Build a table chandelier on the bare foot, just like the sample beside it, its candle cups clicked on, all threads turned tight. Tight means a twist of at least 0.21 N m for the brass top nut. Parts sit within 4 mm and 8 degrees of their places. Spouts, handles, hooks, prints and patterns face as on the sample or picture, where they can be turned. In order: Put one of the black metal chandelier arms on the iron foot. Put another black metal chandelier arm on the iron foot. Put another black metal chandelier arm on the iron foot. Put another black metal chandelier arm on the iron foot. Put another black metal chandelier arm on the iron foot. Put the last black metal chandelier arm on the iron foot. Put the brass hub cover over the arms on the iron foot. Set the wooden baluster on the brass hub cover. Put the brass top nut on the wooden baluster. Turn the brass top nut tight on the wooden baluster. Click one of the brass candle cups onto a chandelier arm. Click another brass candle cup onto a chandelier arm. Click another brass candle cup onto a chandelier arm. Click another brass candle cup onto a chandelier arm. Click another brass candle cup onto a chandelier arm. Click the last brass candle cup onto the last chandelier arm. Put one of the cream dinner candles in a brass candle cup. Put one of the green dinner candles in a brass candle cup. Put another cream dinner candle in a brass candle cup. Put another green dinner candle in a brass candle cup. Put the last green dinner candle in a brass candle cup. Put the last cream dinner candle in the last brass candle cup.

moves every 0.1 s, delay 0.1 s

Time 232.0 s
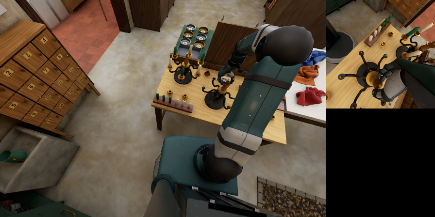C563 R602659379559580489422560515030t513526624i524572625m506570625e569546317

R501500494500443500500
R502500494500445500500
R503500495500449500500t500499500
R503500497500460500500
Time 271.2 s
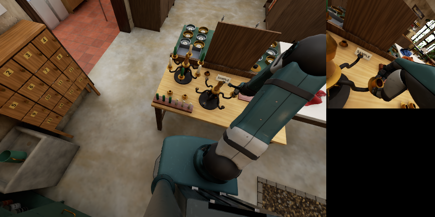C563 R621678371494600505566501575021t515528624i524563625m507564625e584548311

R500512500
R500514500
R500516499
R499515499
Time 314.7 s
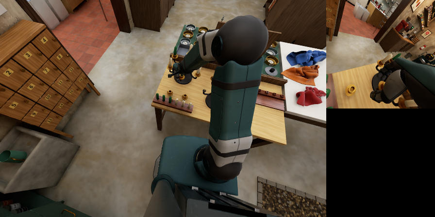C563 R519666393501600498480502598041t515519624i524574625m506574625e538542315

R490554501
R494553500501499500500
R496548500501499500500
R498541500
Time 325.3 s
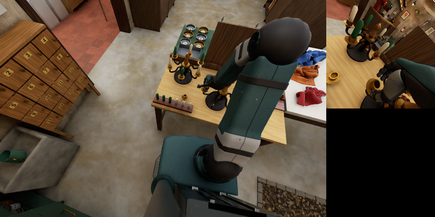C563 R571672381504600502516498599040t515520624i524575625m507575625e560541313

R469511505499494501500
R462523506499492501500
R458530506500492501500
R460536505500492501500
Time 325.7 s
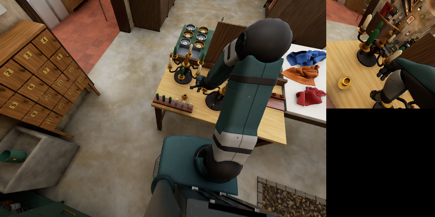C563 R555681383502600501506499600040t515519624i524575625m507574625e554547321

R464540505499493501500
R473541504499496501500
R483538502500498501500
R491528500500499501500
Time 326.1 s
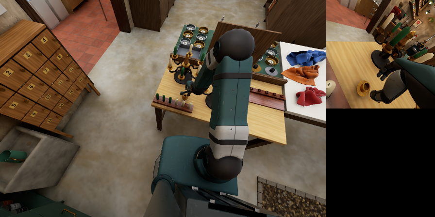C564 R544698384501600500498500600040t515519624i524575625m507574625e548561332

R496517500
R498508500
hold
hold
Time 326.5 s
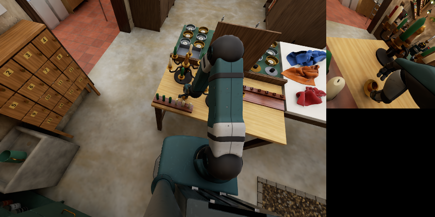C563 R543703384500600500498500600040t515519624i524575625m507574625e547565335

hold
hold
R501506500
R501512500
R501514500
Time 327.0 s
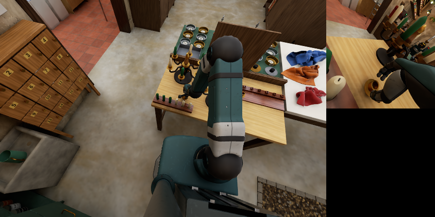C563 R543706384500600500498500600040t515519624i524575625m507574625e548567336

R500513500
R500508500
hold
hold
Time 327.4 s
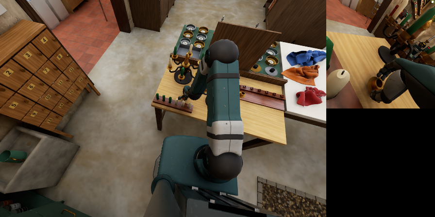C563 R543709384500600500498500600040t515519624i524575625m507574625e548570338

hold
Rt500505500i500495500m500495500
hold
Ri500495500m500495500
Rt500503500i500495500m500495500
Rt500503500i500496500m500495500
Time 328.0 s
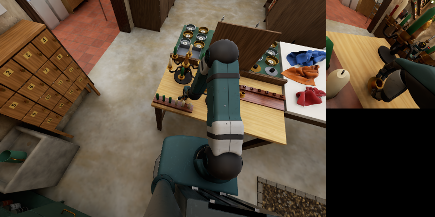C563 R543709384500600500498500600030t515524624i524569625m506569625e548570338

Rt500503500i500495500m500495500
Rt500503500i500495500m500495500
Rt500499500i499500500m500499500
Rt500507498i499498499m500497498
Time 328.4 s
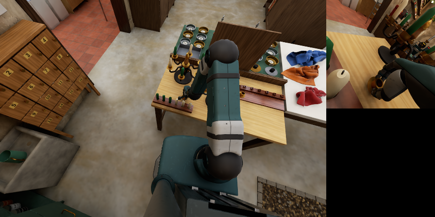C563 R543709384500600500498500600024t515525624i524564626m507564626e548570338

Rt501515496i499495498m500494497
Rt501520494i499492497m499492496
Ri499492498m499492497
Ri499491498m499491497
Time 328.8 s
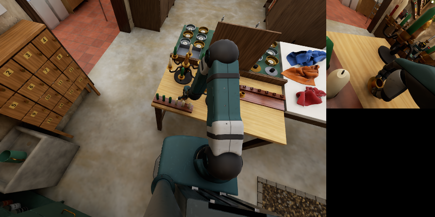C563 R543709384500600500498500600021t515528624i524564625m506564625e548570338

hold
hold
hold
R500495500
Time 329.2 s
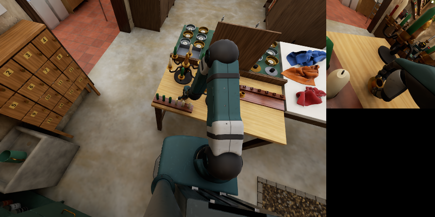C563 R543709384500600500498500600021t515528623i524564625m506563625e548570338

R500488500
R501478499
R503469497
R507460494501501500500
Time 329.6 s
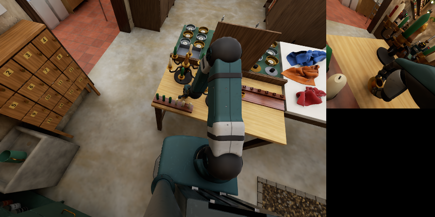C564 R543702384500600500498500600021t515528623i524564625m506563625e548562333

R512455491501503500500
R517456486500504500500
R522461482500505500500
R528467478500507499500
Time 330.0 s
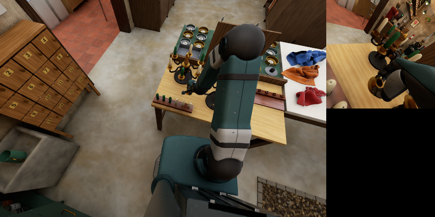C563 R549683379500600501503499600021t515528623i524564625m506563625e552546320

R533473474500508499500
R536479471501509499500
R537484470501510499500
R539489470500511500500
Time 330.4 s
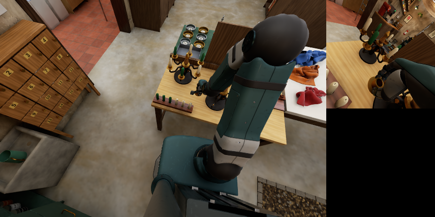C563 R563672368501600503515497599021t515528623i524564625m506563625e558536307

R540494469500512500500
R536497472500511499500
R531499477500509499500t502517496i498490497
R523501483499507499500
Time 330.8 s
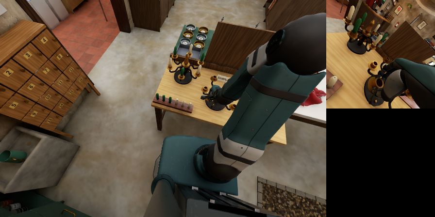C563 R577670357502600503530497595021t515528623i524564625m506563625e562534302

R515501490500505500500
R508500495
hold
R501500499
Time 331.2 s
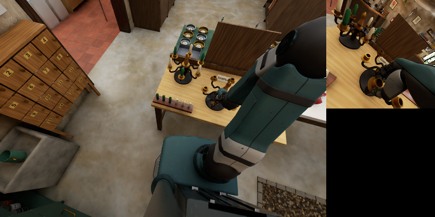C563 R584670352502600503537496593021t515528624i524564625m506563625e565533300

hold
hold
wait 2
R500503500500500500500
R501508500500501500500
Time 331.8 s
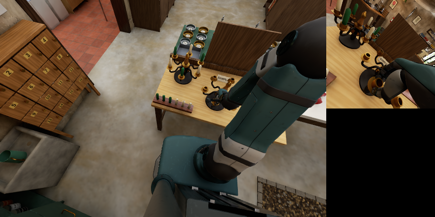C563 R584670352503600503537497593021t515528624i524564625m506563625e566534301

R501512500501502501500
R501514500501503501500
R500513499501502501500
R500510499501501501500
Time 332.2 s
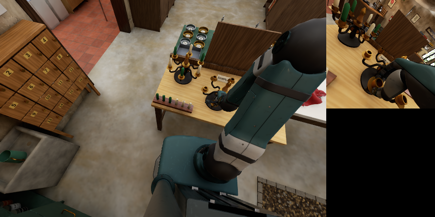C563 R584676352501600504540496591021t515528624i524564625m506563625e569538306

R500505500
hold
R500499500500500500500
hold
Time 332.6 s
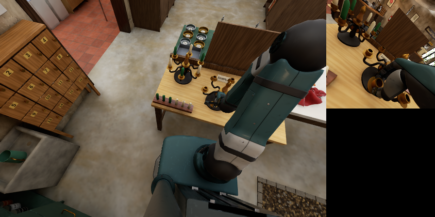C563 R584677352501600504541496591021t515528624i524564625m506563625e569539308

R500500500
R500503500
R500506500
R500508500
R500512500
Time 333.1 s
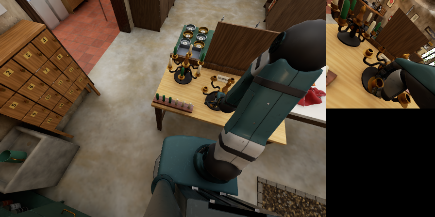C563 R584678352501600505541495591021t515528624i524564625m506563625e570540309

R500514500
R500515499
hold
hold
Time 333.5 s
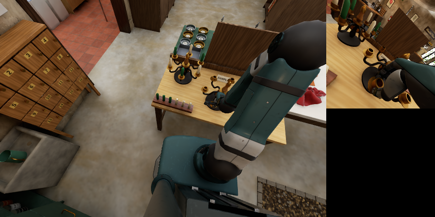C563 R584679353501600505541495591021t515527624i524564625m505563625e570541311

hold
R500509499
R500504499
R500498499
R500493499
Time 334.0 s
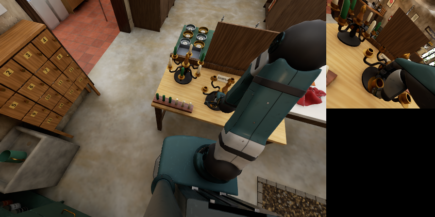C563 R584678352501600504541496591021t515527624i524564625m505563625e569539308

R500494499
R500497499
hold
hold
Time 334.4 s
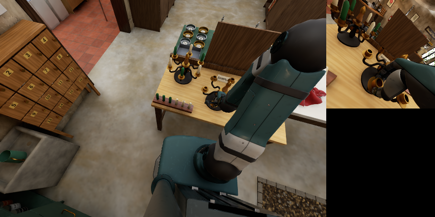C563 R584676352501600504541496591021t515528624i524564625m505563625e569538307

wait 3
R500502500
R500504500
R500503500
hold
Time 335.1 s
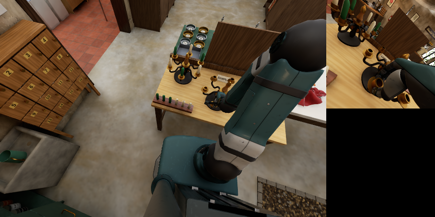C563 R584678352501600504541496591021t515528624i524564625m505563625e569539308

hold
Rt501509498i499495499m500495498
Rt500499500i500499500m500499500
Rt500498500i500502500m500502500
Rt500496500i500504500m500504500
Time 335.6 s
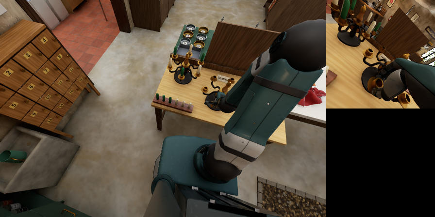C563 R584678352501600504541496591024t515525624i524565626m505564626e569539308

Rt500492500i500510500m500511500
hold
Rt500496500i500505500m501506500
hold
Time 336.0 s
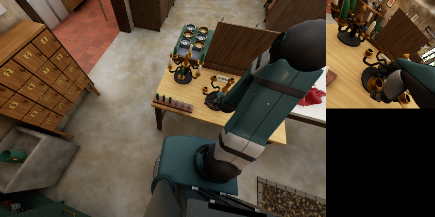C563 R584678352501600504541496591040t515519624i524574626m506574626e569539308

Rt500501500
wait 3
R500494500499500500500t500505500i500494500m500495500
R500487501497499501500
R496480502496498501500t500503500i500498500m500498500
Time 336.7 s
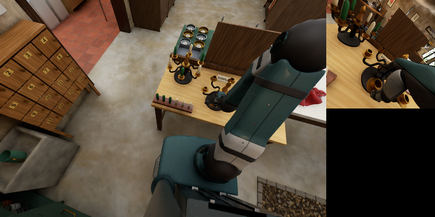C564 R584676352500600503541497591035t515522624i524571626m506572626e569538307

R490476504495496501500t501509499i499496499m500496499
R480483507496493501500t500503499i500497499m500497499
R469493510497490501500t501509498i500494499m500494499
R458502513498487501500t500497500i500501500m500501500
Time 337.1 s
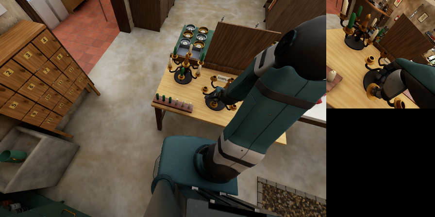C563 R576668354499600496531504595023t516529623i524566625m506567625e561532298

R450508513499485501500m500502501
R448515511501485500500
R451523508503487500500
R463531505503490500500t500499501
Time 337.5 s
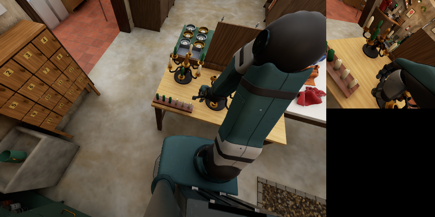C563 R555674359500600497509503600028t515526624i523568625m506569625e554536307

R476534503503494500500
R486528501502497501500
R494519500
R498509500
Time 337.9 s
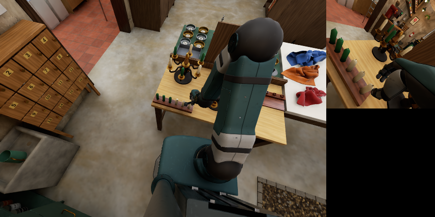C563 R549686359500600499504501600029t515525625i523568625m506569626e551546320

hold
hold
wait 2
R500505500
R500512500
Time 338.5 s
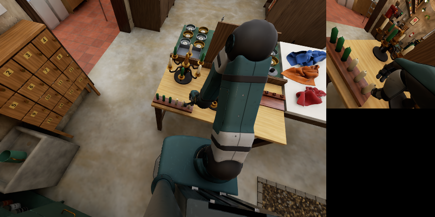C563 R549687359500600500504500600029t515525625i523568625m506569626e551547321

R500521499
R500526500
R500523500
R500515499
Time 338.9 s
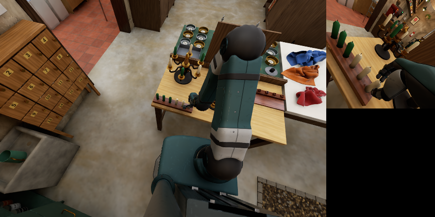C564 R549696359500600499504501600029t515525625i523568625m506569626e551556329

R500507499
hold
R501500500
hold
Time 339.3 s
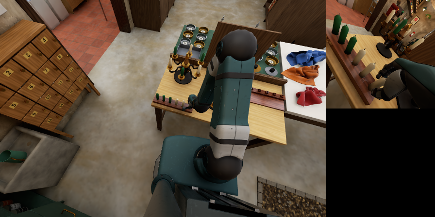C563 R549699359500600499504501600029t515525625i523568625m506569626e551558330

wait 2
Rt500506500i500496501m500494500
hold
Rt500506500i500495500m500494500
Rt500505500i500493500m500494500
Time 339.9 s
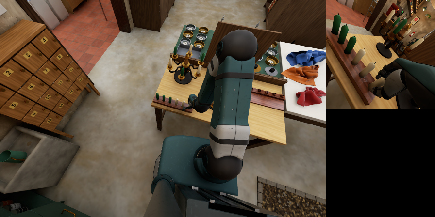C563 R549699359500600499504501600019t515530625i523565626m506564626e551558330

Rt500505500i500493500m500494500
Rt500501499i500498499m500499499
R500500500t500508497i500497498m500497498
Rt501516495i499495498m500495497
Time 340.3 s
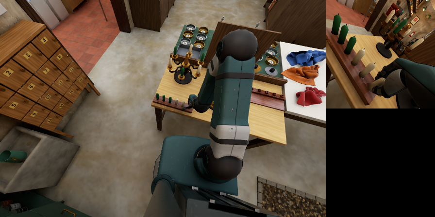C563 R549699359500600499504501600014t515531625i524561625m507560625e551558330

Rt502520493i499492497m499492496
Rt502518494i498491497
Ri498490497m499491496
hold
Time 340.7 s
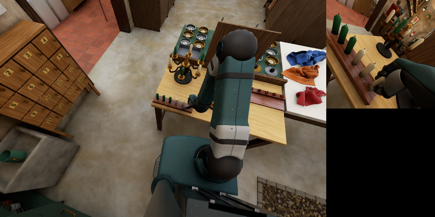C563 R549699359500600499504501600011t515534624i524561625m506560625e551558330

hold
R500494500
R500486500
R500477500
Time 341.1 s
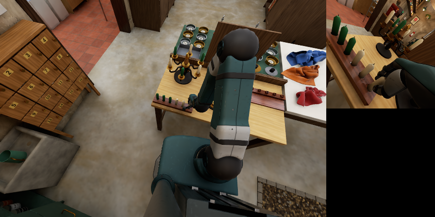C563 R549696359500600499504501600011t515534624i524561626m506560625e551555328

R501469501
R504459502500501500500
R508451504500502500500
R514449507499504500500
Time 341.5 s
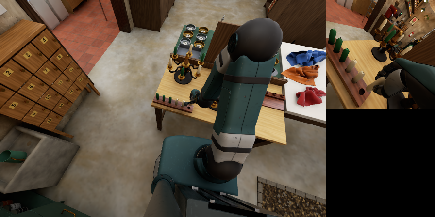C563 R550679360500600500505500600011t515534624i524561626m506560625e552540313

R521451511499506500500
R528456515499507500500
R535463519499509500500
R541471522499510500500
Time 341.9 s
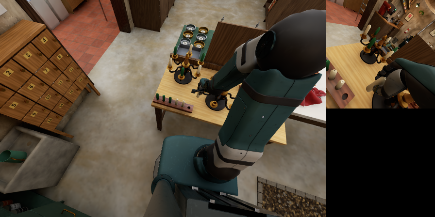C563 R560661366500600499514501599011t515534624i524561626m506560625e553531298

R545478523499510500500
R548484525500510500500
R550490525500509500500
R551494526499509500500
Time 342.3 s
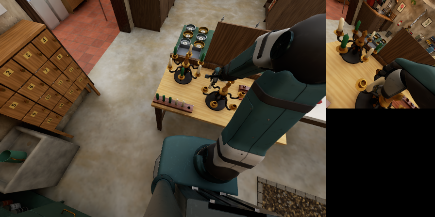C563 R581652378499600498531503595011t515534624i524561626m506560625e560531297

R551497526500508500500
R551498525500508499500
R551499525500507500500
R550499525500507500500
